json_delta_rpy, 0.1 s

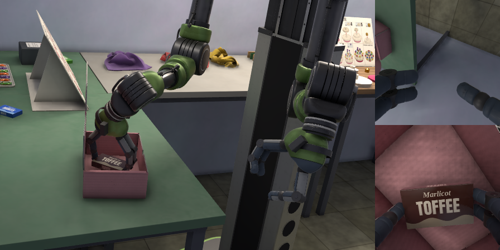R 474 -75 44, -10 -6 -99, -50 86 0, 85, tips 0 -50 145, 12 52 147, -12 52 146. L 417 392 202, 38 -43 -82, 18 90 -39, 45, tips 0 32 130, 12 -30 131, -12 -31 131. Base. Camera 1078 906 650, -61 -70 -38, -78 61 13

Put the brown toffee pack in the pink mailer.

{"right": {"position": {"x": 0.2, "y": 0.1, "z": -3.8}, "grip": 0.55}}
